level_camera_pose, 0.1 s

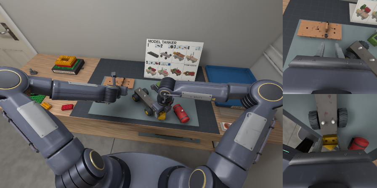R 109 611 336, 0 100 0, 79 0 61, 47. L -127 585 498, 8 68 73, 99 0 -11, 33. Base. Camera 1501, 0 79 61, 100 0 0
R527653334500600500579500561047 L468646375508568573599500489033 B500500500

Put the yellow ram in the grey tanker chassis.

R527653334500600500579500561062
